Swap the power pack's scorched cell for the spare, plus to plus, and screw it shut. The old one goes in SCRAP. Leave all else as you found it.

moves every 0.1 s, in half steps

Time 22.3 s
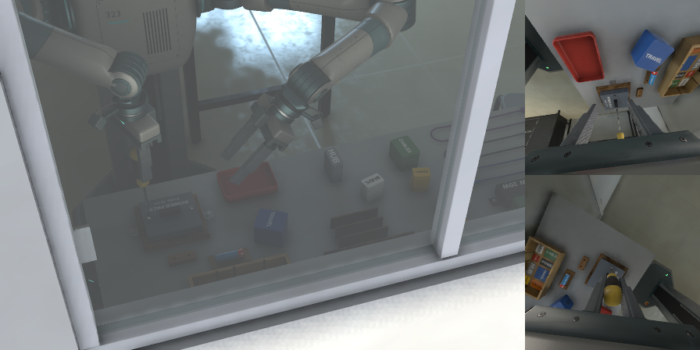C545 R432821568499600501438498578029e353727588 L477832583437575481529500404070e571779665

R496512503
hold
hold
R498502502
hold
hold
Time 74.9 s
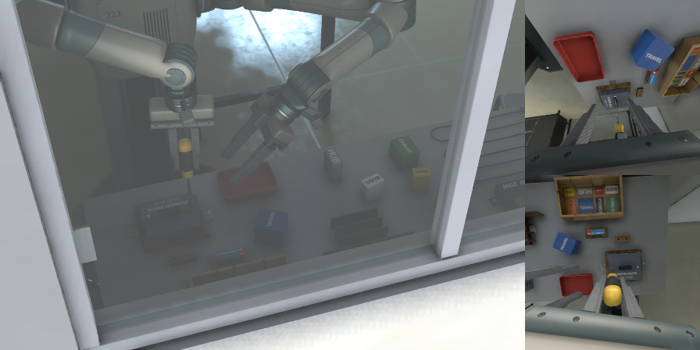C545 R455822575499600499402499481029e375729588 L477832583437575481529500404070e571779664

R496502501502346500500
R496502503502346500500
R496502503502344500500e487556466
R496502503502344500500
R496502503502344500500
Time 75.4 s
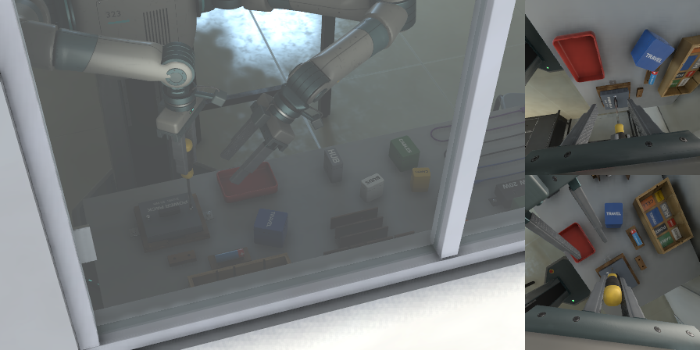C545 R455821575500600499472499404029e371740581 L477832583437575481529500404070e571779664

R496502503500346500500
R496502503500346500500e496552474
R496502503500346500500
R496502503500346502500
R496502503500346502500
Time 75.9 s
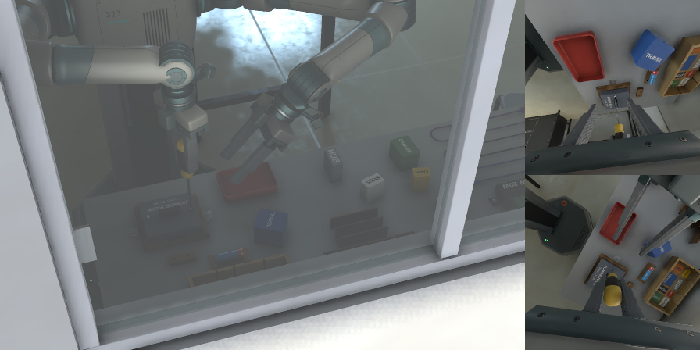C545 R455821575501600499572499431029e370749576 L477832583437575481529500404070e571779664

R496502501502344502500e501548482
R496502501502344500500
R496502501502346500500
R496502503500346500500e502540488
R496502503500354500500
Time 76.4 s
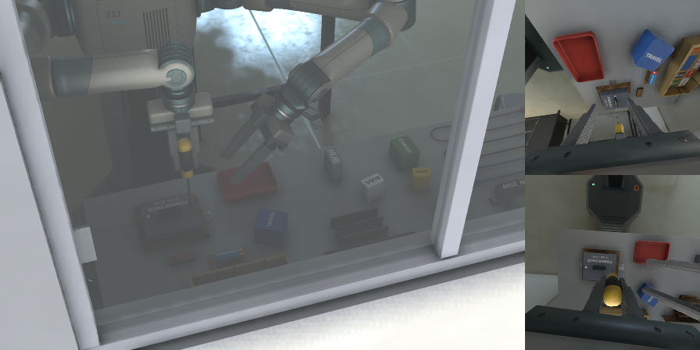C545 R455821575501600500595499531029e370758573 L477832583437575481529500404070e571779664

R496494503
R496488501500466500500
R496486501500540500500
R498488502500596500500e501474508
R498494502500630500500e499468510
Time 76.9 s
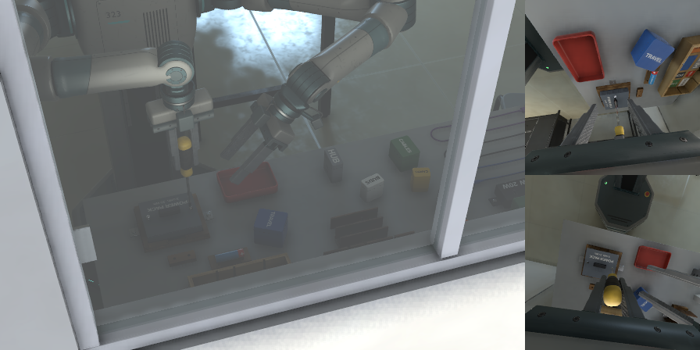C545 R455820575500600500596500528029e370758573 L477832583437575481529500404070e571779664

R498498502500644500500
R498498500500648498500
R498498502500648498500e502464514
R498496502500648498500
R498496500500650500500
